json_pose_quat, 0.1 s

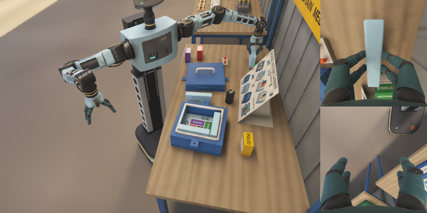R 307 -464 264, 0 0 -100, 0 100 0, 112, tips 19 -66 131, 19 66 131, -19 66 131, -19 -66 131. L 230 751 109, 0 0 -100, 74 67 0, 28, tips 19 22 131, 19 -22 131, -19 -22 131, -19 23 131. Base. Camera 1110 -527 991, -64 32 -70, 52 85 -10
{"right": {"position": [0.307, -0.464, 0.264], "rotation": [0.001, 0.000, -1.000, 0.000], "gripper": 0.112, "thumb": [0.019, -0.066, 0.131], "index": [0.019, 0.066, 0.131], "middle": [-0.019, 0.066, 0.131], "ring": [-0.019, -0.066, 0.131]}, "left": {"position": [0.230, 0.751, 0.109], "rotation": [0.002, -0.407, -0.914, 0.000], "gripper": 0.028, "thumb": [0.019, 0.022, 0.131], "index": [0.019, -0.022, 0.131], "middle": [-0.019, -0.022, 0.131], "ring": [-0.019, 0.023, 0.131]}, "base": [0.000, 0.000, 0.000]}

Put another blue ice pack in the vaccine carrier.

{"right": {"position": [0.306, -0.465, 0.263], "rotation": [0.001, 0.000, -1.000, -0.001]}, "left": {"position": [0.233, 0.742, 0.168], "rotation": [0.001, -0.406, -0.914, -0.001], "gripper": 0.013, "thumb": [0.019, 0.007, 0.126], "index": [0.019, 0.001, 0.122], "middle": [-0.019, 0.002, 0.122], "ring": [-0.019, -0.001, 0.122]}}
